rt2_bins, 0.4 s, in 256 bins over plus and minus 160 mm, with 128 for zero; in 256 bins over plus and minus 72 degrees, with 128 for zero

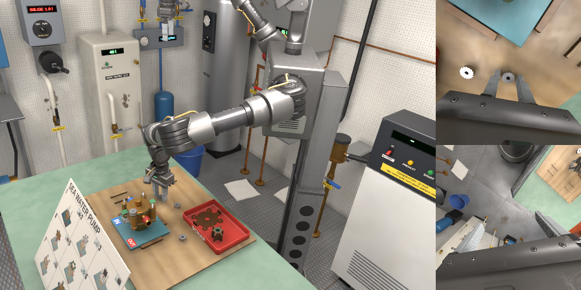R 573 -241 543, 0 0 -100, 0 100 0, 110. L 501 249 32, 0 0 -100, 86 -51 0, 34. Base. Camera 235 1295 909, 4 -86 -51, -99 -9 7

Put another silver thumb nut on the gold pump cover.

0 128 128 128 128 128 128 0 128 128 124 128 128 128 254 128 128 128
